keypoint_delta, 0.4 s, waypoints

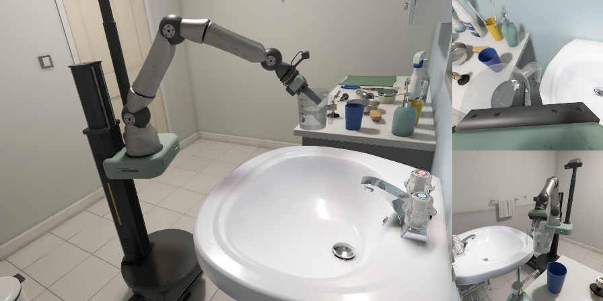R 305 286 1025, 71 69 -11, -17 2 -99, 10. Base. Camera 1319, -4 40 91, 100 10 0

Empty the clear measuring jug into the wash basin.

R465496414499497466497496486 B500500500
